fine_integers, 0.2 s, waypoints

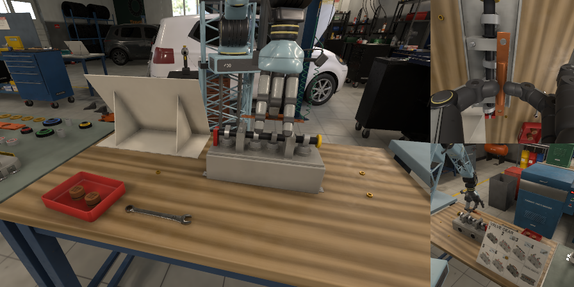R 740 -71 204, 5 -4 -100, 92 -40 6, 4, tips 0 -16 159, 30 102 174, 0 11 161, -30 95 176. Base. Camera 1221 -312 394, -87 16 -47, 18 98 0
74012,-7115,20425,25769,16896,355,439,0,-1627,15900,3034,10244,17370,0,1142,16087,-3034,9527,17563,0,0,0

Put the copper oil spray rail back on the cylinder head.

74209,-8186,19282,25748,16870,348,0,0,-200,14977,3034,10838,16936,0,-1016,14638,-3034,9511,17569,24,-3,-1
